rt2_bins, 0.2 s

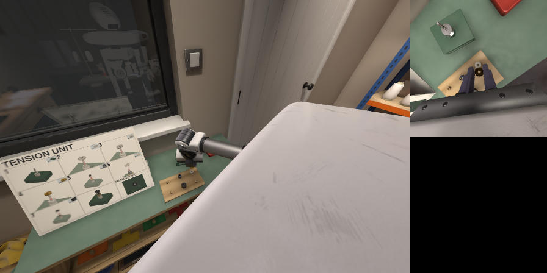R 557 -358 86, 20 -23 -95, -76 -65 0, 20. Base. Camera 225 -66 609, 50 -60 -62, -76 -64 0

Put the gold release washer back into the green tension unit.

0 158 115 143 128 128 136 218 128 128 128
